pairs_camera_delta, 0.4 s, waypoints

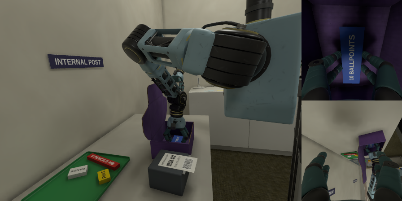R 145 -74 1003, -39 84 -39, 77 6 -64, 112, tips 19 -66 131, 19 66 131, -19 66 131, -19 -66 131. L 123 202 734, 2 97 23, -94 -6 34, 42, tips 19 29 131, 19 -30 131, -19 -30 131, -19 29 131. Base. Camera 382, -9 -98 -20

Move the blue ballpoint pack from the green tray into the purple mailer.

R: position x=+0 y=+0 z=+0 thumb thumb_x=+0 thumb_y=+0 thumb_z=+0 index index_x=+0 index_y=+0 index_z=+0 middle middle_x=+0 middle_y=+0 middle_z=+0 ring ring_x=+0 ring_y=+0 ring_z=+0 | L: position x=+0 y=+0 z=+0 rotation rx=+0.1 ry=+0.0 rz=+0.0 grip=+16 thumb thumb_x=+0 thumb_y=+10 thumb_z=+0 index index_x=+0 index_y=-10 index_z=+0 middle middle_x=+0 middle_y=-10 middle_z=+0 ring ring_x=+0 ring_y=+10 ring_z=+0 | base forward=+0 left=+0 turn_left=+0.0
